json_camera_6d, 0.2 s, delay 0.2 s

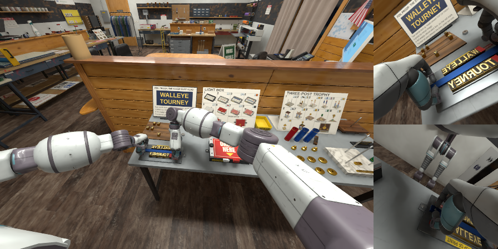R -58 183 791, 0 74 67, -11 66 -74, 5, tips 24 39 134, 27 73 136, 9 55 79. L -274 166 810, 0 75 66, -11 66 -74, 5, tips 24 -39 134, 27 -73 136, 9 -56 79. Base. Head 7 42. Camera 688, 0 -74 -67
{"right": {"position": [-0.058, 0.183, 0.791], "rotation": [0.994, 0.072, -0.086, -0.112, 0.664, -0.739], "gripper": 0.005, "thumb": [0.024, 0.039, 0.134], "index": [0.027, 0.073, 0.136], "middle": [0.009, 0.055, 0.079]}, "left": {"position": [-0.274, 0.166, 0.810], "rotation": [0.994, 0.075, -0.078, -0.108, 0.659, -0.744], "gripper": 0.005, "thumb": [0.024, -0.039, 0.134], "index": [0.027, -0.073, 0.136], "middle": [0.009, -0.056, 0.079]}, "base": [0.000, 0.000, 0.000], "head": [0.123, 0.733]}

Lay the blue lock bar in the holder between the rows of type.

{"right": {"position": [-0.058, 0.192, 0.798], "rotation": [0.994, 0.072, -0.086, -0.112, 0.665, -0.739], "gripper": 0.000, "thumb": [0.025, 0.050, 0.129], "index": [0.029, 0.061, 0.130], "middle": [0.009, 0.055, 0.080]}, "left": {"position": [-0.274, 0.176, 0.817], "rotation": [0.994, 0.075, -0.078, -0.108, 0.658, -0.745], "gripper": 0.000, "thumb": [0.026, -0.051, 0.129], "index": [0.029, -0.063, 0.131], "middle": [0.009, -0.056, 0.079]}, "base": [0.000, 0.000, 0.000], "head": [0.122, 0.733]}
